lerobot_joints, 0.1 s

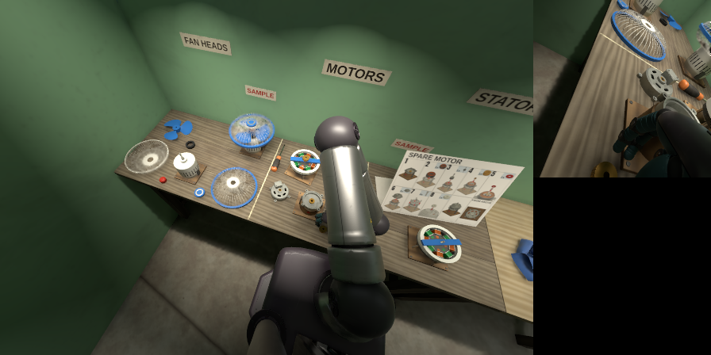R joints -22 72 -40 126 -71 -77 2, 332 25 47, -1 0 -100, 28 96 0, 42, tips 15 18 124, 24 75 125, 7 75 125, -10 40 66, -21 39 59. Torso joints 823. Base. Camera 7 177 873, 49 17 -85, 33 -94 0
{"j1.pos": -22.5, "j2.pos": 72.5, "j3.pos": -39.8, "j4.pos": 126.3, "j5.pos": -71.5, "j6.pos": -76.8, "j7.pos": 1.6, "grip.pos": 44, "thumb_x.pos": 15.0, "thumb_y.pos": 18.3, "thumb_z.pos": 124.5, "index_x.pos": 24.0, "index_y.pos": 75.1, "index_z.pos": 125.5, "middle_x.pos": 6.5, "middle_y.pos": 75.4, "middle_z.pos": 125.1, "ring_x.pos": -9.8, "ring_y.pos": 40.1, "ring_z.pos": 65.8, "little_x.pos": -21.3, "little_y.pos": 38.7, "little_z.pos": 59.4, "t1.pos": 823.1, "forward.pos": 0.0, "left.pos": 0.0, "turn_left.pos": 0.0}

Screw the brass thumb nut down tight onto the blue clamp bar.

{"j1.pos": -21.2, "j2.pos": 76.2, "j3.pos": -37.2, "j4.pos": 124.2, "j5.pos": -68.6, "j6.pos": -76.3, "j7.pos": -0.3, "grip.pos": 44, "thumb_x.pos": 15.2, "thumb_y.pos": 18.0, "thumb_z.pos": 124.5, "index_x.pos": 24.0, "index_y.pos": 75.0, "index_z.pos": 125.5, "middle_x.pos": 6.5, "middle_y.pos": 75.6, "middle_z.pos": 125.2, "ring_x.pos": -9.8, "ring_y.pos": 40.9, "ring_z.pos": 65.0, "little_x.pos": -21.1, "little_y.pos": 38.7, "little_z.pos": 59.5, "t1.pos": 823.1, "forward.pos": -0.1, "left.pos": -0.2, "turn_left.pos": 0.0}
